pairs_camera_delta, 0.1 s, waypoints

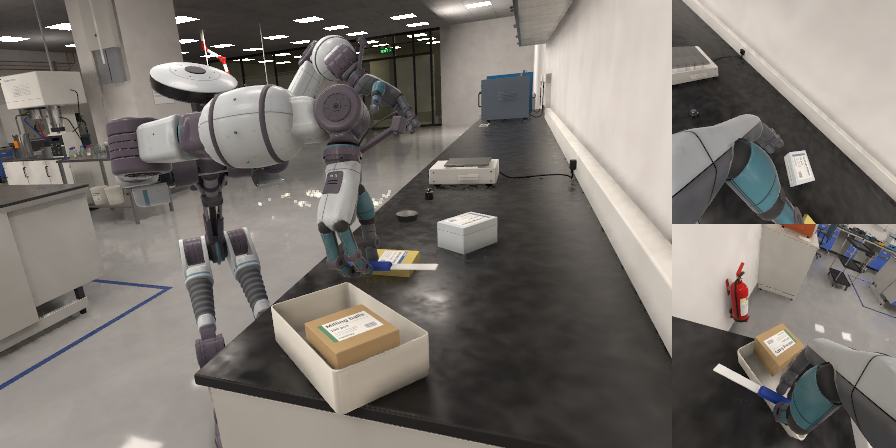R 51 62 749, 38 84 40, -53 55 -65, 12, tips 22 41 152, 30 73 154, 6 75 154. L 164 -300 1235, 16 79 -59, -85 -19 -49, 119, tips 21 13 152, 30 -130 154, 6 -130 154. Camera 1260, -9 -96 -28

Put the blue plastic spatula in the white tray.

R: position x=-20 y=+8 z=-22 rotation rx=+3.8 ry=+12.1 rz=+3.6 grip=-12 thumb thumb_x=+1 thumb_y=+8 thumb_z=-2 index index_x=+0 index_y=-6 index_z=-2 middle middle_x=+0 middle_y=-3 middle_z=-1 | L: position x=+0 y=+0 z=+0
